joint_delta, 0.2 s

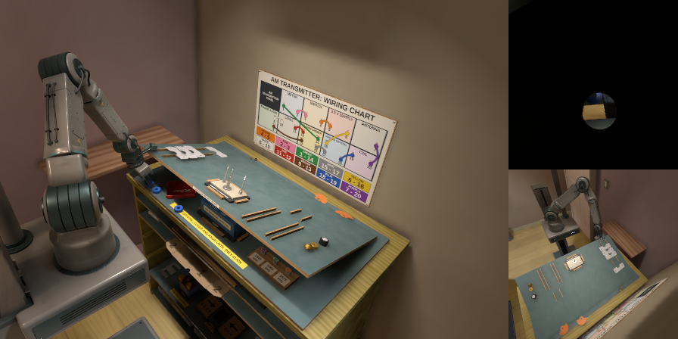R joints -70 49 -23 115 21 7 34, 414 351 848, 32 2 -95, 3 -100 -1, 32. Torso joints 592. Base. Camera -74 -739 1700, 59 58 -56, 73 -68 7

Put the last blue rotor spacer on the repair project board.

R501503501498500499500497 B500500500
